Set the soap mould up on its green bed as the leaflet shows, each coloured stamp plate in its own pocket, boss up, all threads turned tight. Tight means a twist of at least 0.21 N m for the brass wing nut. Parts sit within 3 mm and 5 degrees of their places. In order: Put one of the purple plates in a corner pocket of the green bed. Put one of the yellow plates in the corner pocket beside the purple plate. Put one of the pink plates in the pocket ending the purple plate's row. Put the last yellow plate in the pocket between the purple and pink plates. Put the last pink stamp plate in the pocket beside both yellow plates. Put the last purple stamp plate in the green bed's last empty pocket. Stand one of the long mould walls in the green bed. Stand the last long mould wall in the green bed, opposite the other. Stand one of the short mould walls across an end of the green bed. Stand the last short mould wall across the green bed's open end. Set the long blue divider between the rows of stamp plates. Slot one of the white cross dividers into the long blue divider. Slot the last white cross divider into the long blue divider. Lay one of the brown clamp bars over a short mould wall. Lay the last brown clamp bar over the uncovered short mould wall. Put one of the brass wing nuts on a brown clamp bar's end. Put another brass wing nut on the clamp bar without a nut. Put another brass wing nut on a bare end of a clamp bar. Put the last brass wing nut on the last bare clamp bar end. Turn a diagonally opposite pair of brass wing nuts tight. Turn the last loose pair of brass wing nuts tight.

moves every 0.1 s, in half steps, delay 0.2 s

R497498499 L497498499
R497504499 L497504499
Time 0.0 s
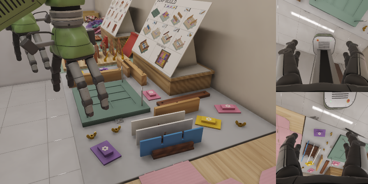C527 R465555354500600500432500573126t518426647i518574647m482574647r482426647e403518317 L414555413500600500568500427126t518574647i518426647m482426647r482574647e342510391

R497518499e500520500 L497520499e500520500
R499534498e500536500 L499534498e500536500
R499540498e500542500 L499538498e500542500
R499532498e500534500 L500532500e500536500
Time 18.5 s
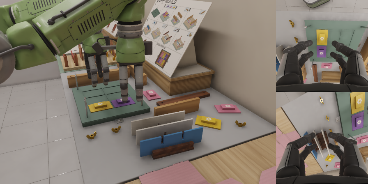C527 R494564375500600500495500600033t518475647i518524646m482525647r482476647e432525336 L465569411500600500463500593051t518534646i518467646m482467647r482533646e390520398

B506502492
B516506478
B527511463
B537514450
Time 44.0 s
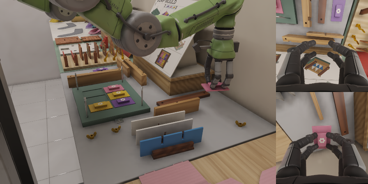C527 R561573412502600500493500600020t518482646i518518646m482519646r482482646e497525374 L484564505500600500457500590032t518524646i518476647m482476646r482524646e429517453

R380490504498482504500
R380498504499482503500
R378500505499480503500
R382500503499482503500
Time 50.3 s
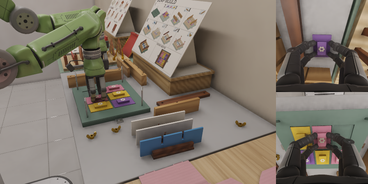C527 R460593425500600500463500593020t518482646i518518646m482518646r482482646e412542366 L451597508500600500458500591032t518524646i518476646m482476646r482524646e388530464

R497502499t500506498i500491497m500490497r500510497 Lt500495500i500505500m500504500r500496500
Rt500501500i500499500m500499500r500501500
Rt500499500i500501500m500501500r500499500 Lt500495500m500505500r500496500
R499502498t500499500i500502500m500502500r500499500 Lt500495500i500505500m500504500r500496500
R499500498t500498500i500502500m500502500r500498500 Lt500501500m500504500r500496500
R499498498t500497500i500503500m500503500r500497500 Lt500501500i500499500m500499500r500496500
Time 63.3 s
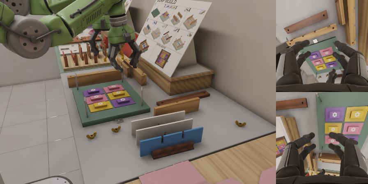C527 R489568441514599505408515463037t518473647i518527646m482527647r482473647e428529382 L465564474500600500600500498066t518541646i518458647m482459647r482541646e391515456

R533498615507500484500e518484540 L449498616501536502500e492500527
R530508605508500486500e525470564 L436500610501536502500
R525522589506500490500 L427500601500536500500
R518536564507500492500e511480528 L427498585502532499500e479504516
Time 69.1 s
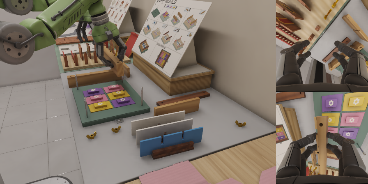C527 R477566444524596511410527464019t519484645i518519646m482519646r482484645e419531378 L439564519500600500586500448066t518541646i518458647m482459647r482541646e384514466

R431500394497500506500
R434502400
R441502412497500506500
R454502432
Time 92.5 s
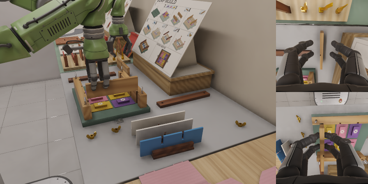C527 R467571403499600500463500593005t519490646i518511646m482511646r482489646e407531361 L475580518500600500593500537048t518532646i518468646m482468647r482532647e410521477

R499516498
R499512498
R499508498500500500500
hold
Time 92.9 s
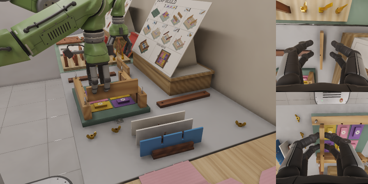C527 R468574403500600500462500592005t519490646i518511646m482511646r482489646e407533360 L475580518500600500593500537048t519532646i518468646m482468647r482532647e410521477

hold
hold
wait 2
R497508499 Lt500495500i500505500m500505500r500494500
R497520499502500499500 L499500498t500490500i500511500m500511500r500489500
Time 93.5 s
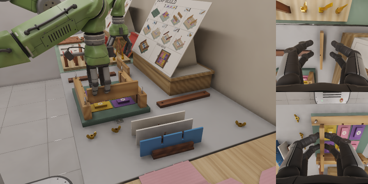C527 R468576403500600500462500592005t519490646i518511646m482511646r482489646e407533360 L475580518500600500593500537048t518532646i518468646m482468647r482532647e410521477

R499530498 L498512497t500489500i500511500m500512500r500489500
R499534498 L497526495t500497500i500505499m500505499r500494499
R499534498 L498538497t500489497i500518494m500518494r500482494
R499530498 L499542498500500500500t500498500i500502500m500502500r500498500
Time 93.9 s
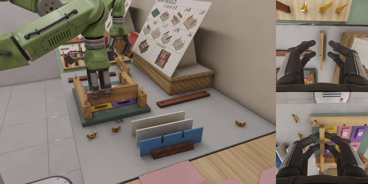C527 R467580403500600500462500592005t519490646i518511646m482511646r482489646e406535360 L475581518500600500593500537030t519523646i518477646m482476647r482523647e410521477

R501520497 L497534499t500493498i500510497m500510497r500490497
R499510498 L496520498t500503502i500494503m500494503r500507503
R498504497 L497508499
Li500493503
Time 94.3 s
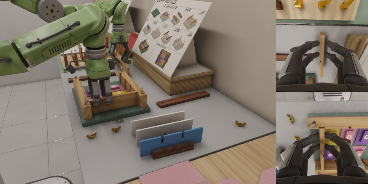C527 R468586403500600500462500592005t519490646i518511646m482511646r482489646e405537359 L475589518500600500593500537016t518517645i518485644m482485645r482514645e410523477

Li500497501
hold
hold
hold
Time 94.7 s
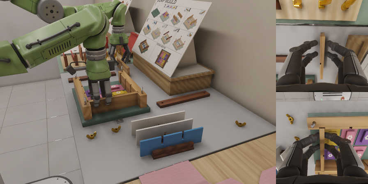C527 R468587403500600500462500592005t519490646i518511646m482511646r482489646e405537359 L475591518500600500593500537023t519520647i518480647m482481647r482520647e410523477

R497502499500500500500t500519490i500471484m500471483r500528484 Lt500497500i500503500m500503500r500497500
Rt500507497i500489496m500489496r500510496 Lt500495500i500505500m500505500r500495500
Rt500499500i500501500m500501500r500499500 Lt500495500i500505500m500505500r500495500
Rt500499500i500501500m500501500 Lt500495500i500505500m500505500r500495500
R499500498t500499500i500501500m500502500r500499500 Lt500495500i500505500m500505500r500495500
R499496498t500498500i500502500m500502500r500499500 Lt500495500i500505500m500505500r500495500
R500488500t500495500i500505500m500506500r500495500 Lt500500499i500501500m500501500r500494500
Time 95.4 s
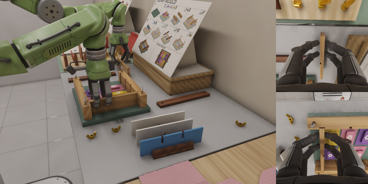C527 R468587403500600500462500592009t519488646i518513646m482513647r482487646e405537359 L475591518500600500593500537012t519514647i518485647m482486647r482515647e410523477

R500478500t500488500i500512500m500511500r500489500 Lt500490495i500515493m500515493r500485493
R506468499m500510500r500489500 Lt500480490i500529484m500529484r500472484
R515462498i500507500m500507500 L499498498t500473484i500538474m500539474r500463474
R538472494500502500500 L499488498t500474485
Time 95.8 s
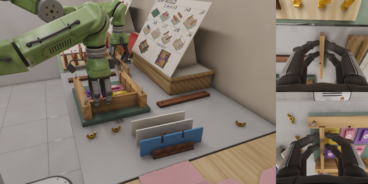C527 R468584403500600500462500592020t519482646i518518646m482518647r482482646e406537359 L475591518500600500593500537008t519512646i518488647m482487647r482511647e410523477

R561486491 L498474497i500537476r500464476
R588494480500502500500 L500452488500494500500
R604498469500504500500 L501432474500484500500
R606498451 L500418447500470500500
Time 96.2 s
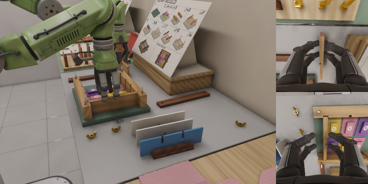C527 R476579402500600500463500593034t519475646i518525646m482525647r482475646e412535363 L475588518500600500593500537005t519510646i518489646m482489646r482510646e410523476

R598498433499504498500 L498414419499456503500
R580498413499504498500 L493424394499442503500
R561498396499504498500 L485444380498432501500
R539498386499504498500 L475468374498428501500
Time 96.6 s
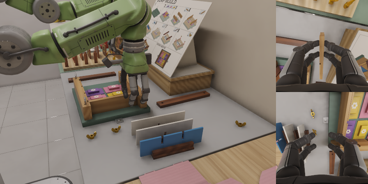C527 R498579393499600500465499594034t519475646i518525646m482525647r482475646e427532367 L476573508500600500583499555005t519510646i518489646m482489646r482510646e408522471

R522498384499504498500 L467486376498426501500
R506500393 L457498380497426502500e456518456
R497500410497502499500 L448500384497428502500
R491500436497502499500 L438500390498428501500
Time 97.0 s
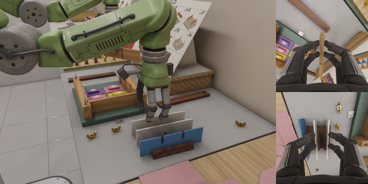C527 R508579371499600501468499595034t519475646i518525646m482525647r482475646e433531363 L472565482501600501546499589005t519510646i518489646m482489646r482510646e400525461

R493498463 L432502396498428501500
R493498483 L433502410498434501500
L438504427498444501500
L454514450497462502500
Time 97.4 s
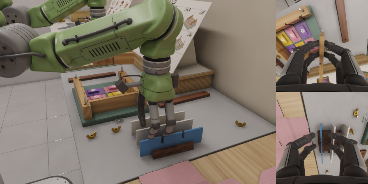C527 R508579356499600501469499595034t519475646i518525646m482525647r482475646e433530359 L460565458501600501494499600005t519510646i518489646m482489646r482510646e388529453

L469526469497476502500
L485530486498488501500
L495526496
L497514499
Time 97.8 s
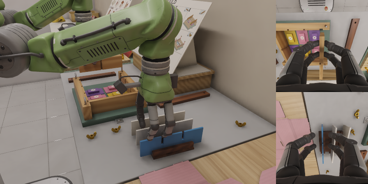C527 R508579355499600500469500595034t519475646i518525646m482525647r482475646e432530359 L451567447500600500465500594005t519510646i518489646m482489646r482510646e379533451

R498498501
hold
hold
hold
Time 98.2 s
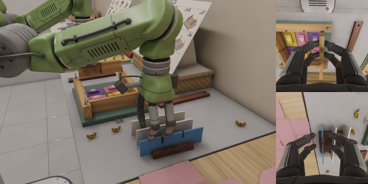C527 R508579355499600500469500595034t519475646i518525646m482525647r482475646e432530359 L450571446500600500463500593005t519510646i518489646m482489646r482510646e378535451

hold
hold
L498506504499500498500
L496512505
L498514504
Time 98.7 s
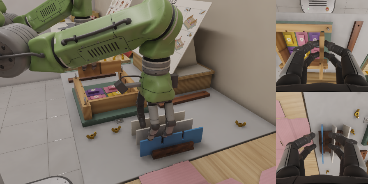C527 R508579355499600500469500595034t519475646i518525646m482525647r482475646e432530359 L450571446500600500463500593005t519510646i518489646m482489646r482510646e378535451

L498516501
L498514501e497502499
L498508501e497500499
Lt500476486e500500500
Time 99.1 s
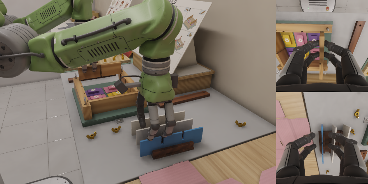C527 R508579355499600500469500595034t519475646i518525646m482525647r482475646e432530359 L450574447500600500463500593005t519510646i518489646m482489646r482510646e377537451

hold
hold
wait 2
Rt500505500i500495500m500495500r500505500 L498510501
Rt500510500r500510500 L498520501
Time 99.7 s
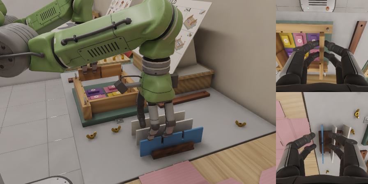C527 R508579355499600500469500595034t519475646i518525646m482525647r482475646e432530359 L450575447500600500463500593005t519510646i518489646m482489646r482510646e377537451

Rt500504500i500495500m500495500r500504500 L498530501
R497500499t500504500i500495500m500495500r500504500 L498534501
R498512501t500502500i500495500m500495500r500503500 L498532501
R498524501i500497499m500496499r500504499 L497528502
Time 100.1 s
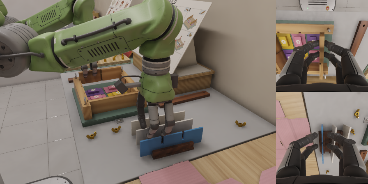C527 R508579355499600500469500595022t519482646i518521646m482521647r482481646e432530359 L450580447500600500463500593005t519510645i518489646m482489646r482510646e376539451

R498534501t500510497i500486495m500485495r500515495 L497520502
R498538501t500501500i500497499m500497499r500502499 L497512502
R498530501t500506498i500490497m500489496r500509497 L498506501501500497500
R498518501t500496502i500506503m500506503r500494503
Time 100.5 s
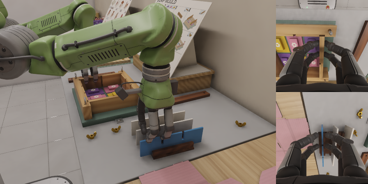C527 R508584356499600500469500595012t519486646i518514645m482514645r482487645e432531359 L450586447500600500463500593005t519510646i518489646m482489646r482510646e375540451

hold
R497502499i500507503m500508503r500493503
Ri500503501m500504501r500497501
Rm500501500
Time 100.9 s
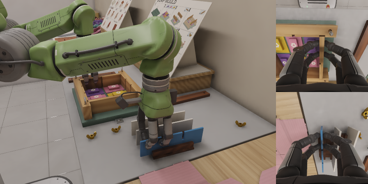C527 R508589356499600500469500595010t519486646i518513646m482512646r482487646e432533359 L450587447501600500463500593005t519510645i518489646m482489646r482510646e374540451

R498498501
hold
hold
hold
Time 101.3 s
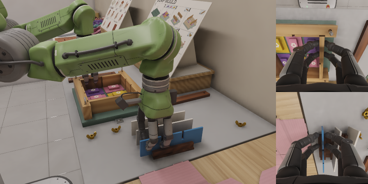C527 R508589355499600500469500595015t519485647i518516647m482516647r482484647e432533359 L450587447501600500463500593005t519510645i518489646m482489646r482510646e374540451

hold
hold
hold
Rt500505500i500494500m500494500r500506500 L496502500t500486494i500523489m500523488r500478489
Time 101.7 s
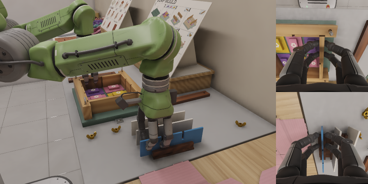C527 R508589355499600500469500595015t519485647i518516647m482516647r482484647e432533359 L450587447501600500463500593005t519510645i518489646m482489646r482510646e374540451

Lt500499499i500503499m500503499r500498499
Rt500505500i500494500m500494500r500506500 Lt500501500i500499500m500499500r500501500
Rt500505500i500494500m500494500r500506500 Lt500501500i500499500m500499500r500501500
Rt500505500i500494500m500494500r500506500 L498500501t500501500i500498500m500498500r500501500
Rt500502499i500497499m500497499r500503499 L501496502500502500500t500502500i500498500m500498500r500502500
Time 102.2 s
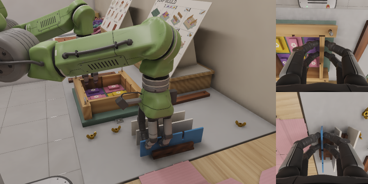C527 R508589355499600500469500595004t519490647i518510647m482510647r482490647e432533359 L450587447501600500463500593009t519512646i518487646m482487647r482512647e374540451

Rt500511494i500483491m500483491r500516491 L506488503500510500500t500509500i500492500m500492500r500509500
R497498499t500521488i500470481m500470481r500530481 L513476506500524500500t500514500i500487500m500487500r500514500
R498488501t500527483i500463473m500462473r500537473 L525456516500548500500t500514500i500487500m500487500r500514500
R498474501m500463474r500536474 L536440523500570500500m500491500
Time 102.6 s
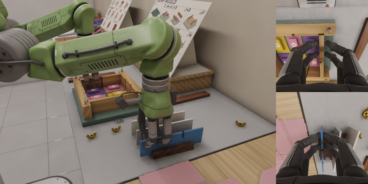C527 R508589356499600500469500595000t519492646i518508647m482508647r482492647e432533359 L451585447501600500468500595020t519518646i518482647m482482647r482517647e375540451

R498452504t500525484i500464475r500536475 L547442531500588500500r500505500
R497432511500494500500 L551454538500600500500
R495418532500480500500 L549472546500606500500i500499500
R495416556500464500500 L545486550502608499500
